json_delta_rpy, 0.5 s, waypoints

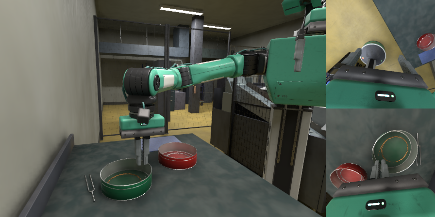R 735 -475 56, 0 -1 -100, 72 -69 1, 6. L 574 -70 306, 0 0 -100, 0 -100 0, 110. Camera 1095 -233 275, -88 -44 -18, -45 89 1

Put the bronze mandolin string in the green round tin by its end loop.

{"right": {"position": {"x": -0.4, "y": 0.5, "z": 81.9}, "grip": 0.07}, "left": {"position": {"x": -0.1, "y": 0.2, "z": 0.1}, "rotation": {"roll": -0.1, "pitch": -0.1, "yaw": 0.0}}}
